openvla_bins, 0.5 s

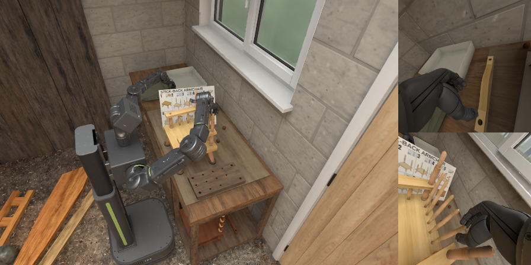R 60 -102 1386, -2 74 68, 51 -57 64, 19, tips 12 24 104, 18 55 105, 3 56 105, -11 56 102, -23 57 92. L -215 -337 1937, 12 83 54, -39 54 -75, 52, tips 13 -7 104, 17 -72 105, 3 -72 105, -10 -72 102, -23 -74 92. Base. Camera 1243, 2 -73 -68

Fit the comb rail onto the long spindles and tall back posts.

91 87 100 128 128 128 67 128 128 128 128 128 128 128 128 128 128 128 128 128 128 128 128 128 128 128 128 128 165 128 128 128 128 128 128 128 128 128 128 128 128 128 128 128 128 128 128
